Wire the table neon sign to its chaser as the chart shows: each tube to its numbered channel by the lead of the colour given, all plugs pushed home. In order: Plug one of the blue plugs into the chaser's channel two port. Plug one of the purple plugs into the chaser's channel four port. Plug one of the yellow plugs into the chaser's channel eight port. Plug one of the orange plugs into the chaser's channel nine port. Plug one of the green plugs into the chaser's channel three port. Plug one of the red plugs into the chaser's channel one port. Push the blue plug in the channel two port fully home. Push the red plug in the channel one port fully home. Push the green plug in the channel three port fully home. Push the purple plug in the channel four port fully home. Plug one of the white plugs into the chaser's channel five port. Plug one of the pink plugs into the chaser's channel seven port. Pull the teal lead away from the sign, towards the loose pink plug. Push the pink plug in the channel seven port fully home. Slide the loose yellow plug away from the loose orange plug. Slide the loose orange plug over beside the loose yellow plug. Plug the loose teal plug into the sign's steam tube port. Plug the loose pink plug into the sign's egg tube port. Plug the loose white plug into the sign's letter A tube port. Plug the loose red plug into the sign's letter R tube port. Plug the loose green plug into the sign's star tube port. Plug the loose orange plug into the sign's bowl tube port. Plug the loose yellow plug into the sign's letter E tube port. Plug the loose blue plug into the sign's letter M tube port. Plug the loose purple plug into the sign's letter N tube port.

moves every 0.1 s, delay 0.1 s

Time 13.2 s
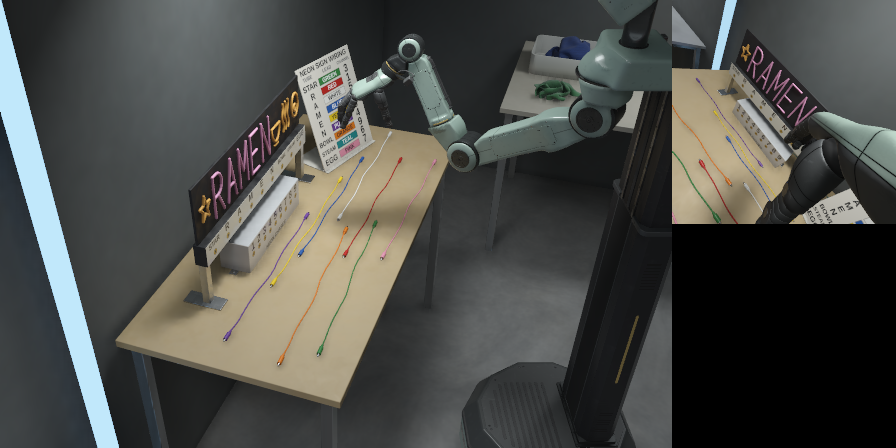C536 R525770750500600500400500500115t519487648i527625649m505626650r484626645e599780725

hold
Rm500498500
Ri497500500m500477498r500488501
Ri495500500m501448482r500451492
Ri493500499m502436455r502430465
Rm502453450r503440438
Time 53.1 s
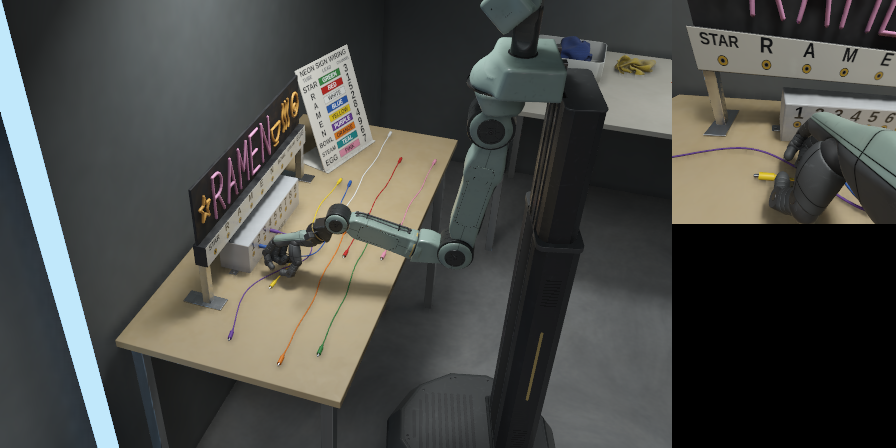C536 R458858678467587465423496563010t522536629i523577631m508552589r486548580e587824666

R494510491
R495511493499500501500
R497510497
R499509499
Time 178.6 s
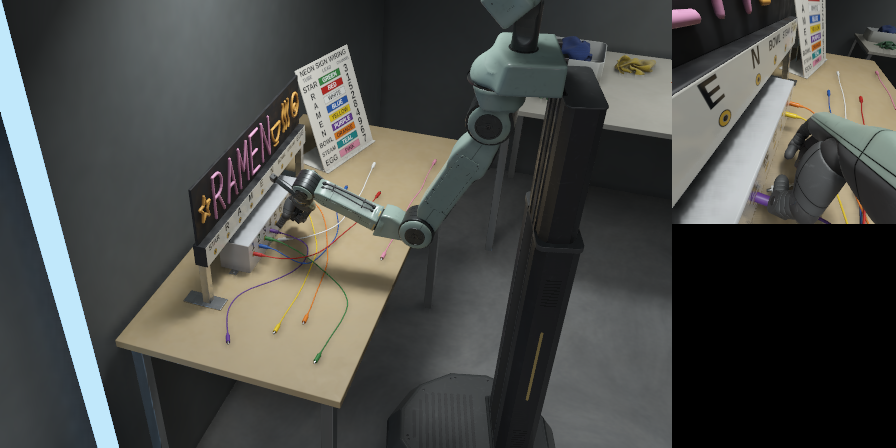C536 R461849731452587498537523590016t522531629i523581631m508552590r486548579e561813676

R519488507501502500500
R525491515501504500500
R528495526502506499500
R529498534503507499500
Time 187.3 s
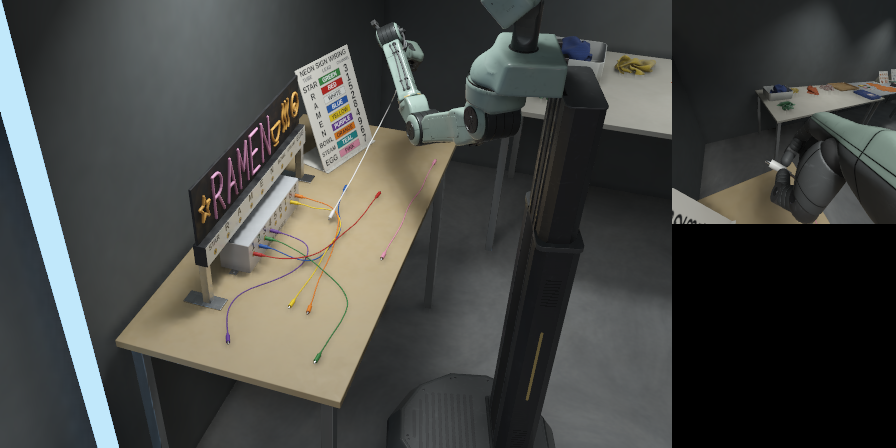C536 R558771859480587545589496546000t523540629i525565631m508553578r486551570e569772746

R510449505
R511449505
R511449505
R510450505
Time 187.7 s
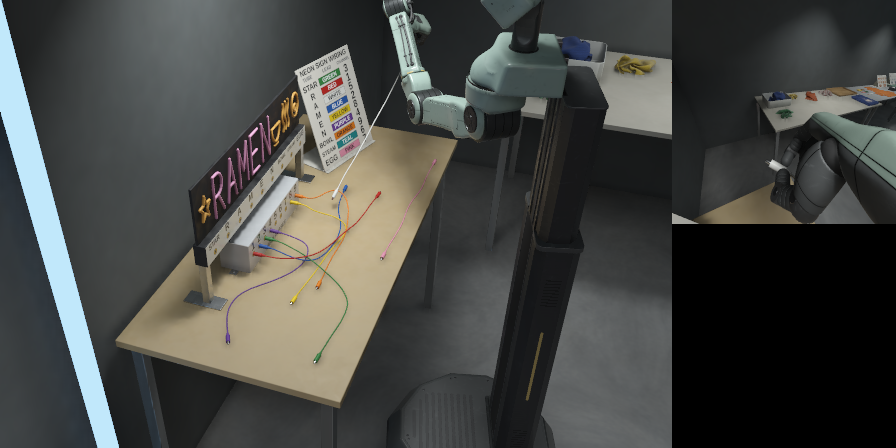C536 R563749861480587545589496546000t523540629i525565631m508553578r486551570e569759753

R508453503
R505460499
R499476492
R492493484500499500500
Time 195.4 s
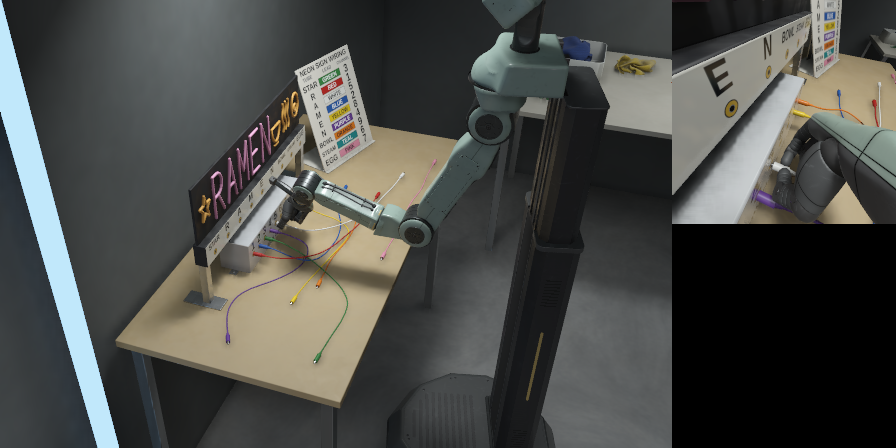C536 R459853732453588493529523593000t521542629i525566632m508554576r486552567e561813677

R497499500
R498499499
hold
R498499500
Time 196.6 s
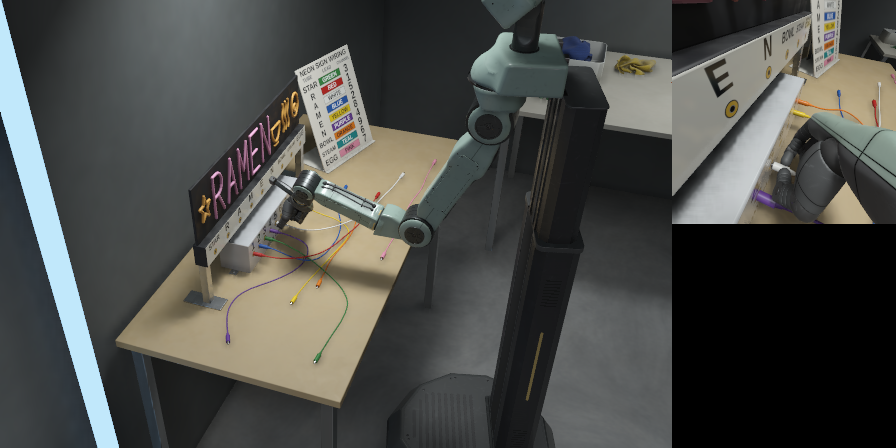C536 R459853732453588493529523593000t521542629i525566632m508554576r486552567e561813677

hold
hold
hold
hold
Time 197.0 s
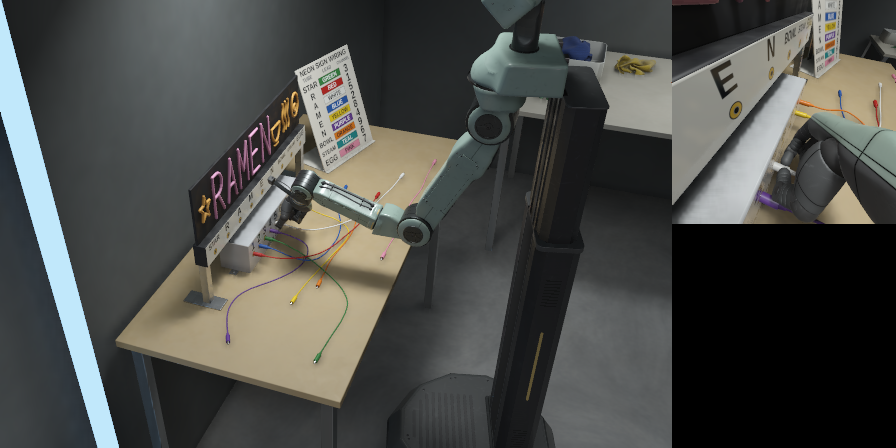C536 R458853732453588493529523593000t522542629i525566632m508554576r486552567e560813678

Rt502510495i502489494
R496499500t499500500i500499500
R498499500t500499500i500501500
R500500500
R501500500t501498500i500501500
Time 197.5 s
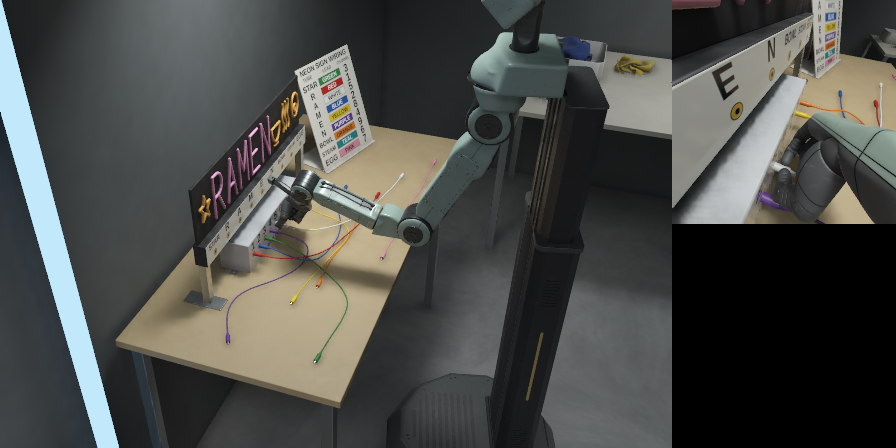C536 R458852732452588493529523593000t521542629i524567632m508554576r486552567e560813678

R502499500i500502500
R502496500t500495500i499506500m500500501r500500501
R502492500t500493500i499510499m500499506r500498506
R505488499t500492501i499509499m500500507r500497508
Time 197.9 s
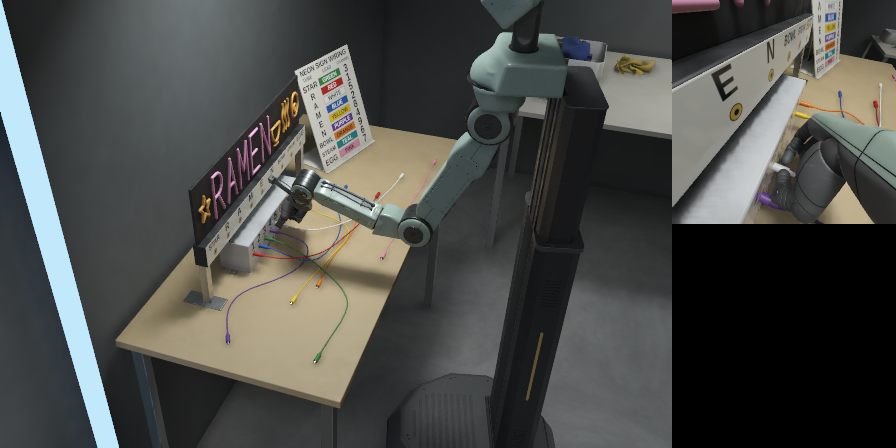C536 R458851732452588493529523593003t522540629i524570632m508554576r486552567e560813678

R510486498500499500500t500496500m500500507r500497508
R517488497501497500500t501499500i500502499m499500507r500499506
R522490496501494500500t500502499m499499506r500500504
R524493496501489500500r500500503
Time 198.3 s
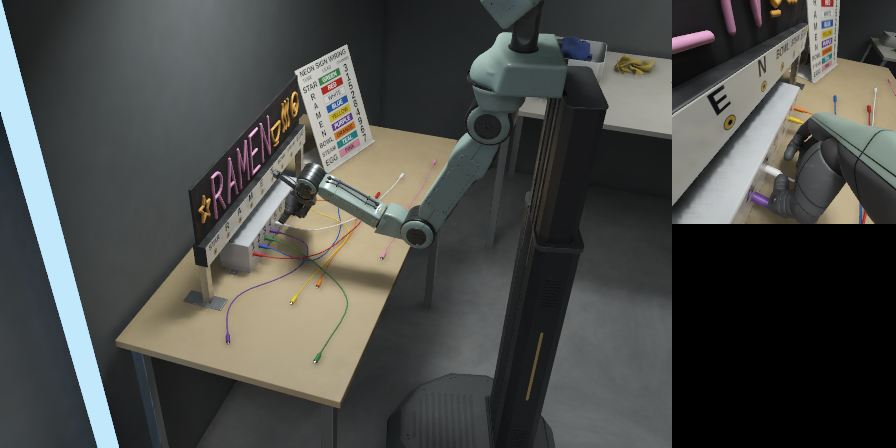C536 R463846731452588493527522594014t522533629i523578631m508553585r487548576e564814677

R525497496502486500500t500501500m500500502
R525499496502484500500
R524500496502483500500
R524501495502483501500
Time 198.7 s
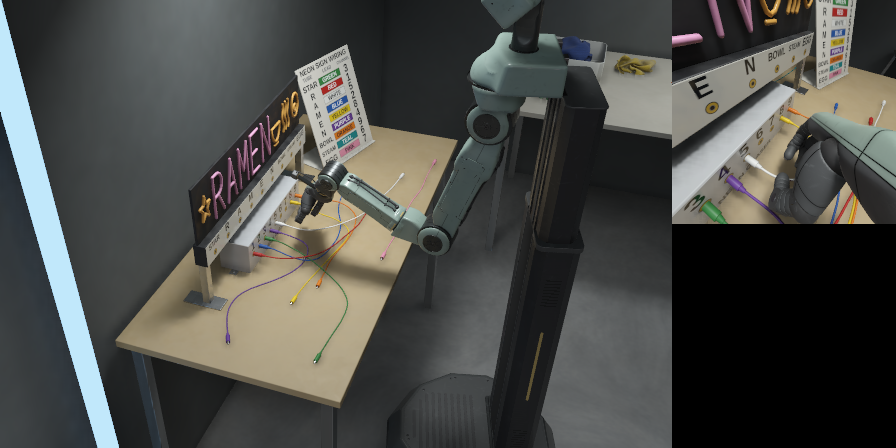C536 R474844729455588486507520598012t522534629i523579630m508552589r487548579e576818674

R524501496502483501500
R525501497503483501500
R525502496502483501500
R524503496502484501500
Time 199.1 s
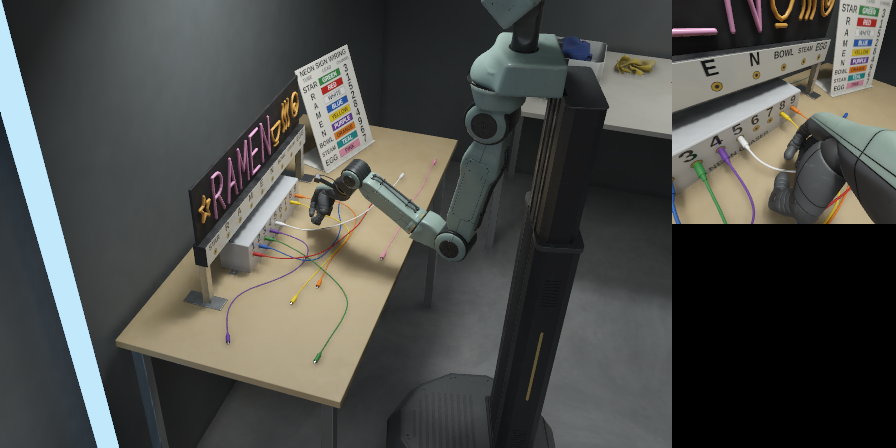C536 R485844727459588478481516597012t522534629i523579630m508553589r487548579e588821670

R524503496502484502500
R525503496502483502500
R525503497502483502500
R524503497502483501500
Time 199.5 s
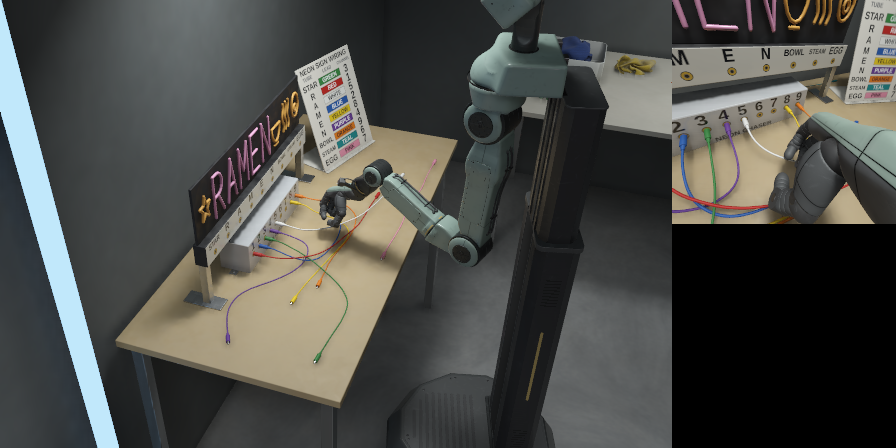C536 R496846725463588470456512589012t522534629i523579630m508553589r487548579e598821665

R524503496501483501500
R524503496501483502500
R524503496501483502500
R524504496501483502500
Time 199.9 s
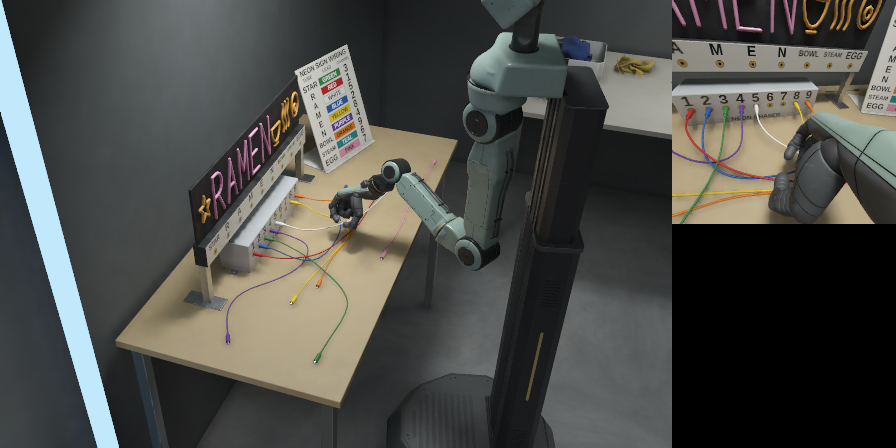C536 R507847723470588464434508575012t522534629i523579630m508553589r487548579e601821661

R524503496501483502500
R524503496501483502500
R524503496501483502500
R524503496500483502500
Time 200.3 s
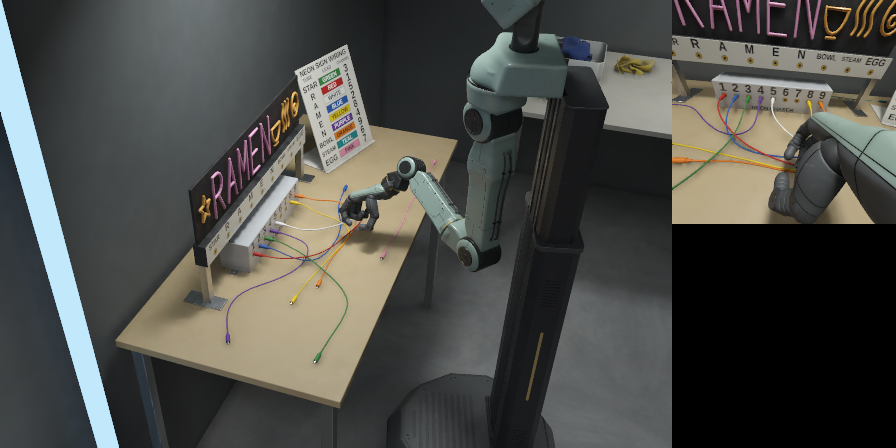C536 R519848721476588459417504556012t522534629i523579630m508553589r487548579e602821659

R524503497500483502500
R524503496500482502500
R523504496500482501500
R521506495500484501500
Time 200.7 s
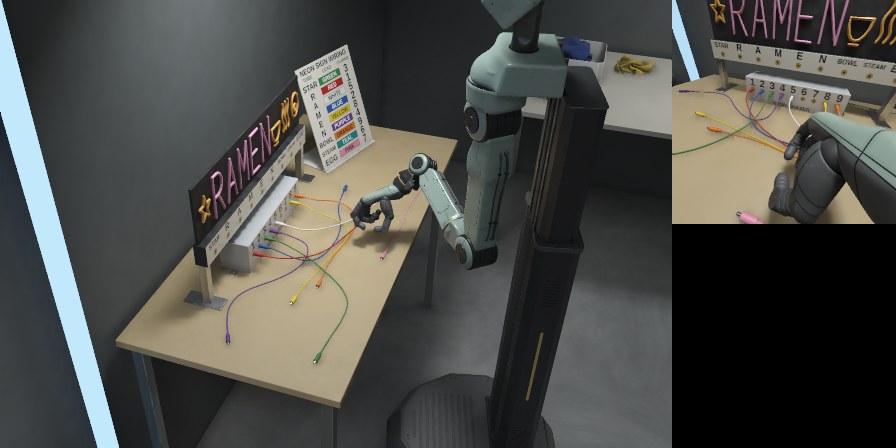C536 R530849719484588455405499532012t522534629i523579630m508553589r487548579e600821661

R519508494500486501500
R514511493499490500500
R509513493499493500500
R504512494
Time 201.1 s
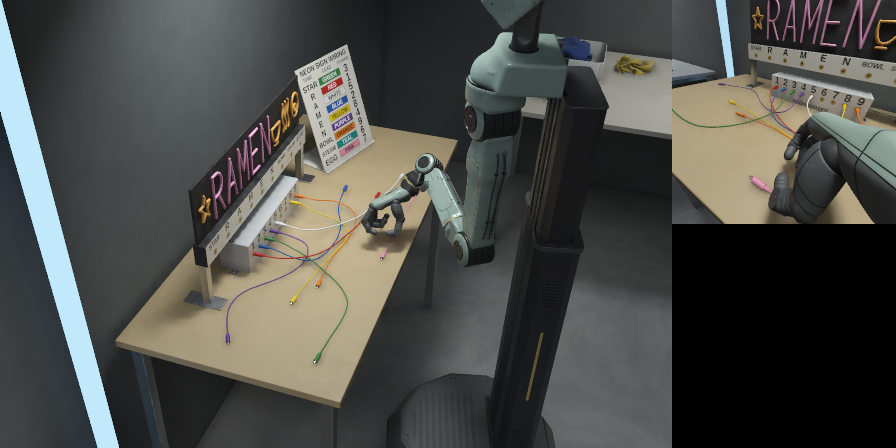C536 R538853716491587452401497512012t522534629i523579630m508553589r487548579e599821664

R501509495500499499500
R500505497
hold
hold
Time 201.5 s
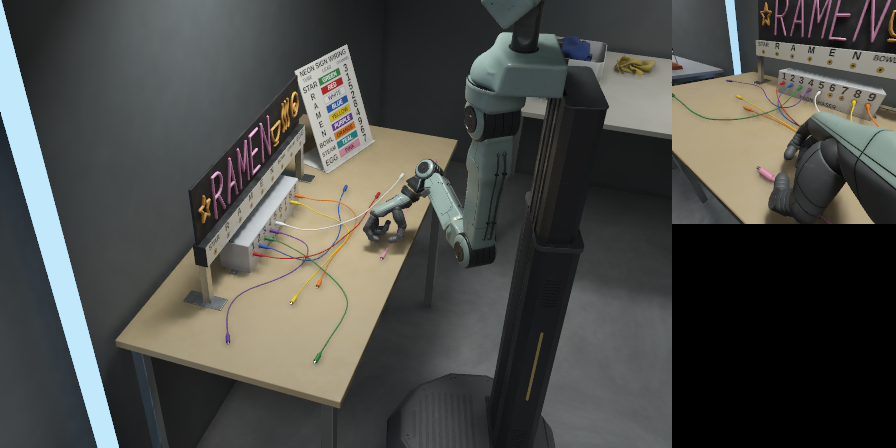C536 R540857714493587452400497509012t522534629i523579630m508553589r487548579e600821662

hold
R500500500
R500501499
R500503497
R500505493
R500508489
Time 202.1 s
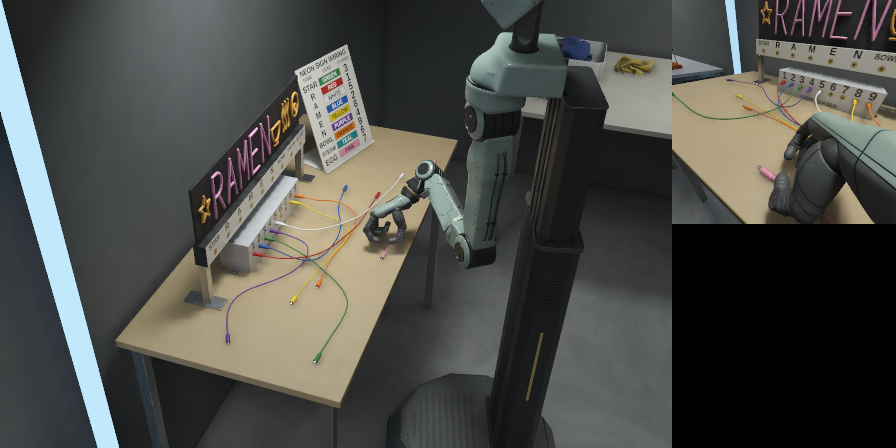C536 R539858713493587452400497509012t522534629i523579630m508553589r487548579e600821662

R500511488
R499511490500500501500
R499510493
R500510497
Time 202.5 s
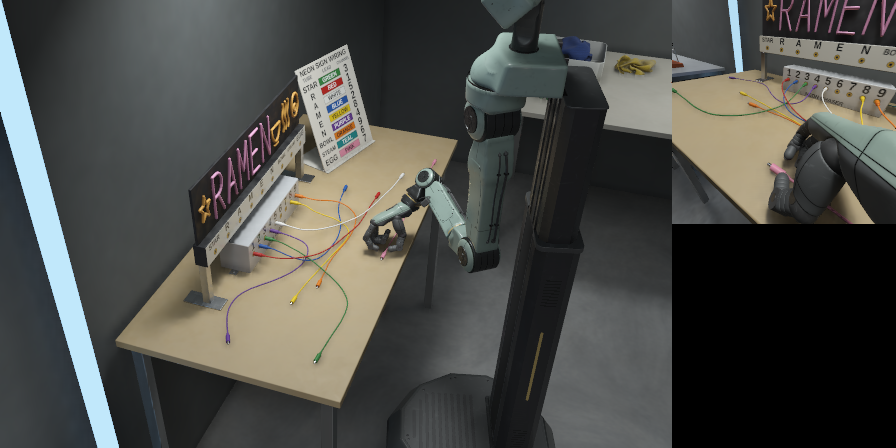C536 R539862709493587452400496509012t522534629i523579630m508553589r487548579e601821657

R500508500
R500505500
R500502500
hold
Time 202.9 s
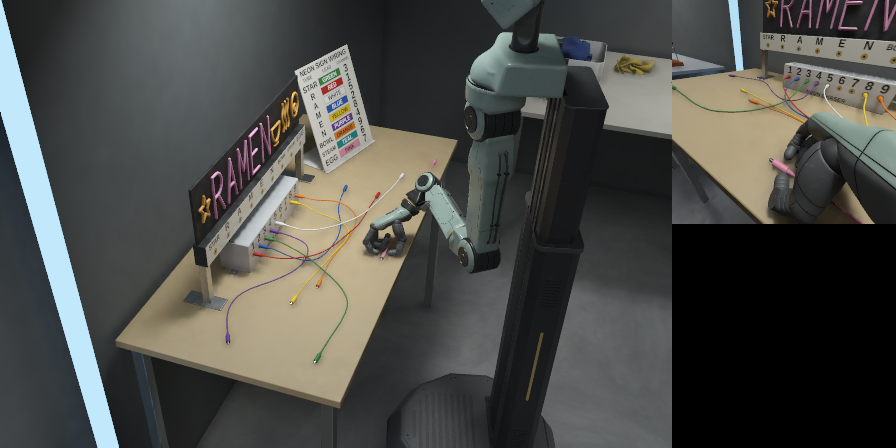C536 R539865708492587452400496509012t523535629i523579630m508553589r487548579e602821656

hold
Rt499502500i500497500
Rt499504500i500495500
hold
R500501500t500503500i501495500
Ri501495500
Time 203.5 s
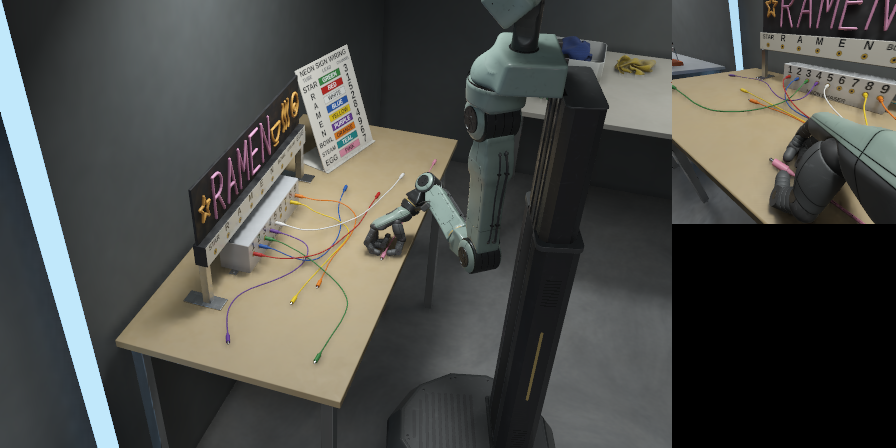C536 R539865708493587452400496509006t522538628i524574631m508553589r487548579e602821656

Ri501495500
Rt499502500i500495500
Ri500495500
Rt499503501i500495500
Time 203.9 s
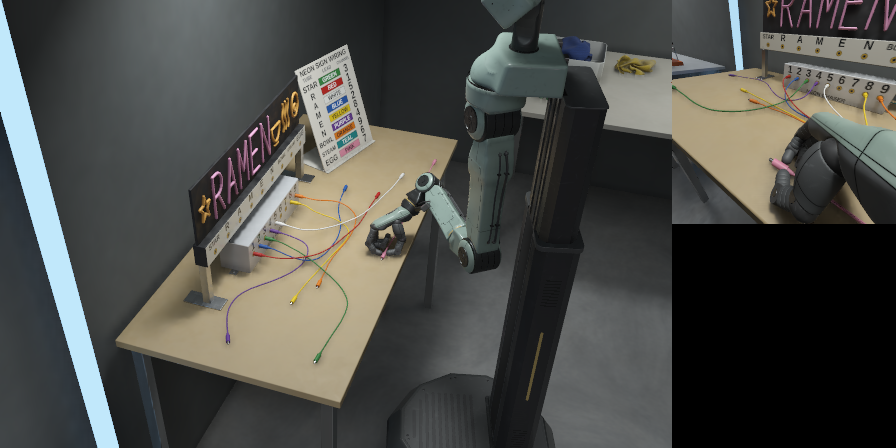C536 R539865708492587452400496509002t523540628i524569631m508553589r487548579e602821656

Rt500501500i500499499
Rt500503498i501497497m500500498r500501498
Rt500506497i501495496m500500496r500500496
Ri501494497
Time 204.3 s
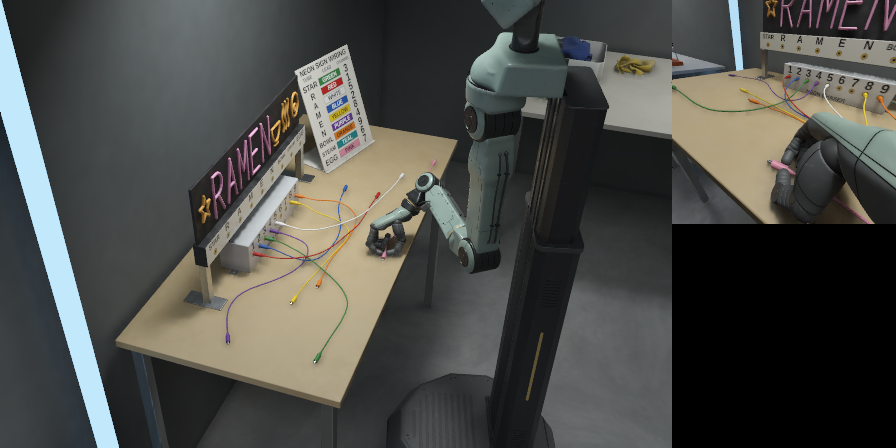C536 R539865708492587452400496509000t522541628i525567630m508553588r487549578e602821656

Rm500500496r500500497
Rt501503500i501497499m500500496r500500497
Rt501502500m500500496r500500497
Ri500498499m500500496r500501497
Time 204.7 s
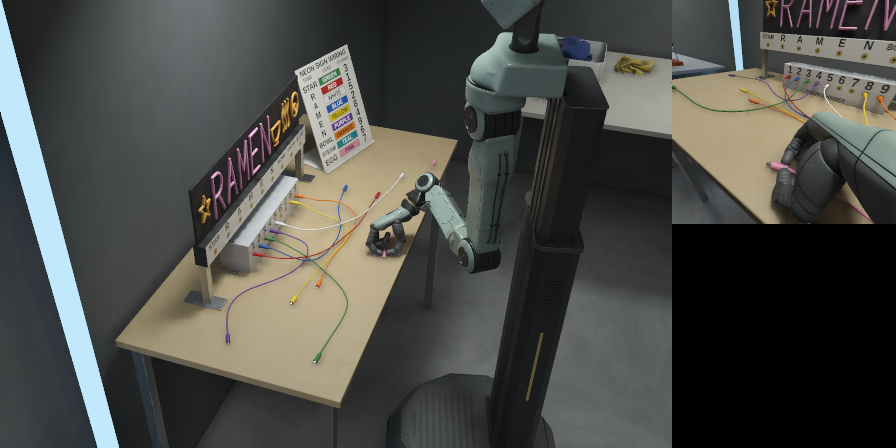C536 R539865708492587452400496509000t522542628i525566630m508553583r487549574e602821656

R500499500t501503499i500497499m500500496r500501497
R500497499t500502499m500501497
R499493500t501503499r500501498
R497487502500501500500
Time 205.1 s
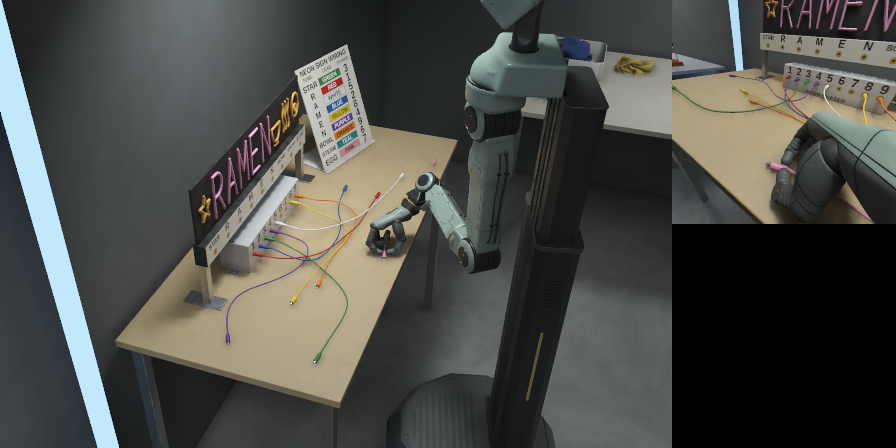C536 R539864708492587452400496509000t522541628i525566631m508553578r487550571e602821656

R493481506500503500500m500500501
R487477510500506501500
R481478513500509501500
R477482516500512501500
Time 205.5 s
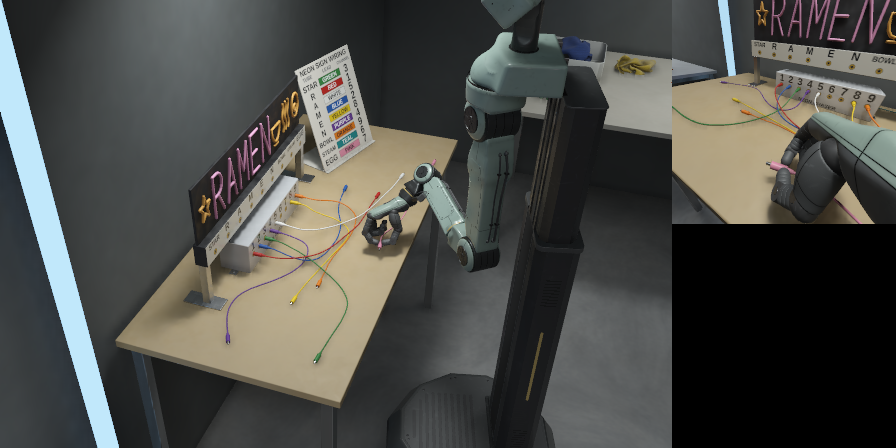C536 R535856712489587453401496516000t523541628i525566631m508554579r486550570e601821658

R475487518501514502500t500504499i501496499
R475492518501516502500i501495498m500500499
R477495516501517502500t501505498m500500498r500501499
R478496515501517502500t501506498i501494497r500501498
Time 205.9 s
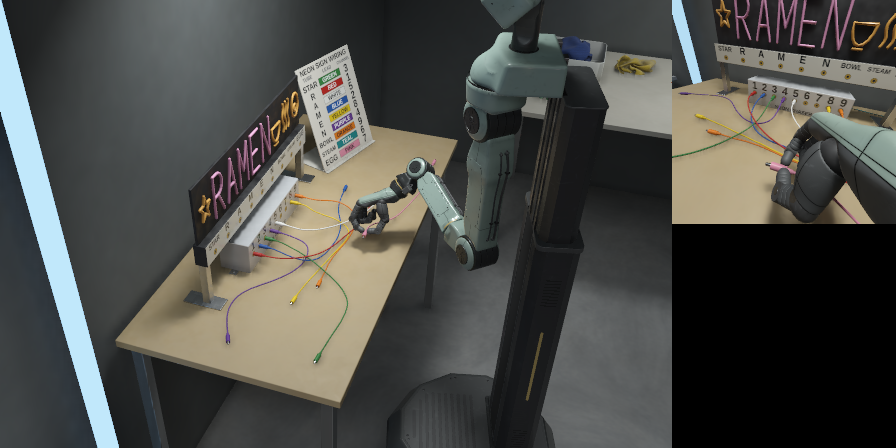C536 R523851719478587457407494537000t522541629i525566631m508554578r486550570e601821660

R480496514501518502500t501507497i501494496m500500498
R481497513502518502500t501508497i501493496
R482497512502518502500
R482497511502518501500
